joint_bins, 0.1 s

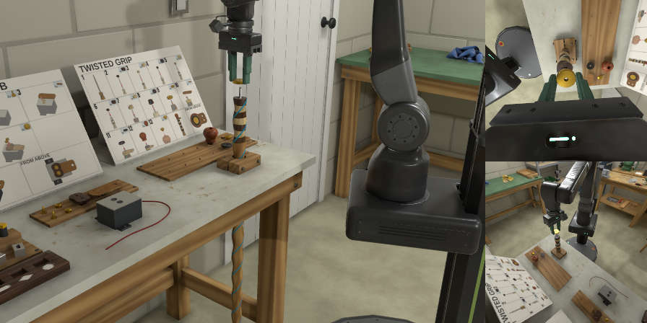R joints 6 20 86 0 74 -69, 486 -106 254, 0 0 -100, 89 -45 0, 35. Torso joints 422. Base. Camera 169 1306 600, 20 -91 -37, -98 -22 2

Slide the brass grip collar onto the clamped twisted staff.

128 128 128 128 128 128 58 128 128 128 128
